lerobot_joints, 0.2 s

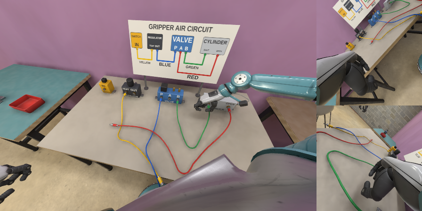R joints 97 92 -113 107 119 -48 -61, 360 -396 950, -3 2 -100, 51 86 0, 10, tips 17 29 106, 18 65 108, 7 44 74. L joints 93 104 -105 127 96 -42 -27, 329 371 979, 0 0 -100, -73 68 0, 9, tips 18 -30 106, 18 -65 107, 7 -43 74. Torso joints 354. Base. Head -23 49. Camera 124 -30 1407, 61 -26 -75, -39 -92 0
{"right_j1.pos": 97.1, "right_j2.pos": 92.1, "right_j3.pos": -113.0, "right_j4.pos": 107.2, "right_j5.pos": 119.1, "right_j6.pos": -47.9, "right_j7.pos": -61.3, "right_grip.pos": 10, "right_thumb_x.pos": 17.4, "right_thumb_y.pos": 29.3, "right_thumb_z.pos": 106.2, "right_index_x.pos": 17.9, "right_index_y.pos": 64.5, "right_index_z.pos": 107.8, "right_middle_x.pos": 6.6, "right_middle_y.pos": 43.9, "right_middle_z.pos": 74.4, "left_j1.pos": 93.3, "left_j2.pos": 103.6, "left_j3.pos": -105.4, "left_j4.pos": 127.1, "left_j5.pos": 96.4, "left_j6.pos": -41.8, "left_j7.pos": -27.4, "left_grip.pos": 10, "left_thumb_x.pos": 18.1, "left_thumb_y.pos": -29.6, "left_thumb_z.pos": 105.8, "left_index_x.pos": 17.7, "left_index_y.pos": -64.7, "left_index_z.pos": 107.3, "left_middle_x.pos": 6.6, "left_middle_y.pos": -43.0, "left_middle_z.pos": 73.6, "t1.pos": 353.8, "forward.pos": 0.0, "left.pos": 0.0, "turn_left.pos": 0.0, "pan.pos": -23.0, "tilt.pos": 48.8}

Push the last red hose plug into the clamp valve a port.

{"right_j1.pos": 97.1, "right_j2.pos": 92.3, "right_j3.pos": -113.0, "right_j4.pos": 107.3, "right_j5.pos": 119.0, "right_j6.pos": -47.9, "right_j7.pos": -61.3, "right_grip.pos": 11, "right_thumb_x.pos": 17.3, "right_thumb_y.pos": 29.2, "right_thumb_z.pos": 106.3, "right_index_x.pos": 17.9, "right_index_y.pos": 64.6, "right_index_z.pos": 107.9, "right_middle_x.pos": 6.6, "right_middle_y.pos": 44.0, "right_middle_z.pos": 73.7, "left_j1.pos": 93.3, "left_j2.pos": 103.8, "left_j3.pos": -105.4, "left_j4.pos": 127.2, "left_j5.pos": 96.4, "left_j6.pos": -41.8, "left_j7.pos": -27.4, "left_grip.pos": 10, "left_thumb_x.pos": 18.2, "left_thumb_y.pos": -29.1, "left_thumb_z.pos": 105.8, "left_index_x.pos": 17.7, "left_index_y.pos": -64.8, "left_index_z.pos": 107.3, "left_middle_x.pos": 6.6, "left_middle_y.pos": -43.2, "left_middle_z.pos": 73.4, "t1.pos": 353.8, "forward.pos": 2.0, "left.pos": 3.6, "turn_left.pos": 0.1, "pan.pos": -23.0, "tilt.pos": 48.8}
